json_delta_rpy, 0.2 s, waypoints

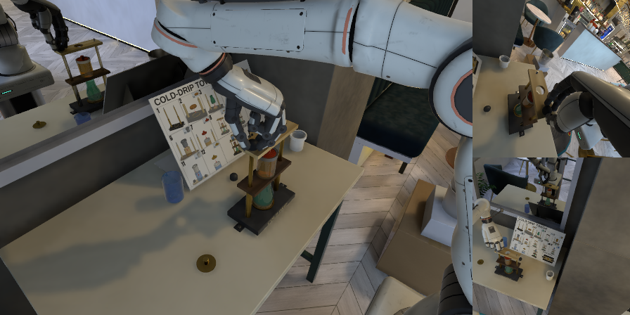R 546 -55 285, 0 0 -100, -64 -77 0, 13, tips 14 51 174, 34 87 178, 8 84 176, -15 61 79, -31 60 72. Base. Camera 221 393 689, 49 -60 -64, -76 -65 2

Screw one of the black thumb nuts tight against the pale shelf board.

{"arm": {"position": {"x": 1.4, "y": -2.3, "z": -1.7}, "rotation": {"roll": -0.1, "pitch": 0.1, "yaw": -0.3}, "grip": 0.11, "thumb": {"thumb_x": 0.4, "thumb_y": -1.0, "thumb_z": 0.0}, "index": {"index_x": 0.0, "index_y": 1.5, "index_z": 0.0}, "middle": {"middle_x": 0.0, "middle_y": 1.5, "middle_z": 0.0}, "ring": {"ring_x": 0.6, "ring_y": -0.1, "ring_z": -0.1}, "little": {"little_x": 1.1, "little_y": -1.0, "little_z": 0.5}}, "base": {"forward": 0.0, "left": -0.5, "turn_left": 0.0}}
